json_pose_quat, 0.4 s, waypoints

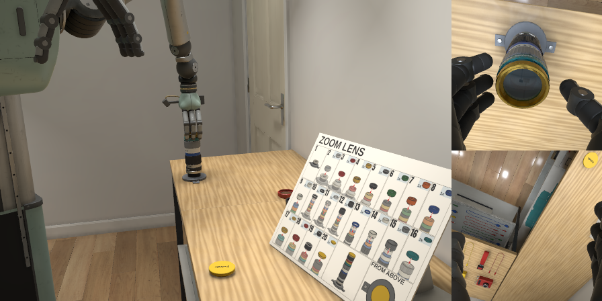R 515 45 1348, 0 0 -100, 0 100 0, 126, tips 0 -75 145, 23 74 147, 0 74 147, -23 74 147. L -133 681 1021, 0 -1 -100, -89 45 -1, 69, tips 0 44 145, 23 -42 147, 0 -43 147, -23 -42 147. Base. Camera 1231 -270 1363, -75 61 -24, 64 77 -5
{"right": {"position": [0.515, 0.045, 1.348], "rotation": [0.001, 0.000, -1.000, 0.001], "gripper": 0.126, "thumb": [0.000, -0.075, 0.145], "index": [0.023, 0.074, 0.147], "middle": [0.000, 0.074, 0.147], "ring": [-0.023, 0.074, 0.147]}, "left": {"position": [-0.133, 0.681, 1.021], "rotation": [0.000, 0.523, -0.852, 0.005], "gripper": 0.069, "thumb": [0.000, 0.044, 0.145], "index": [0.023, -0.042, 0.147], "middle": [0.000, -0.043, 0.147], "ring": [-0.023, -0.042, 0.147]}, "base": [0.000, 0.000, 0.000]}

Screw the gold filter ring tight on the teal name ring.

{"left": {"rotation": [0.000, 0.665, -0.746, 0.005], "gripper": 0.068}}
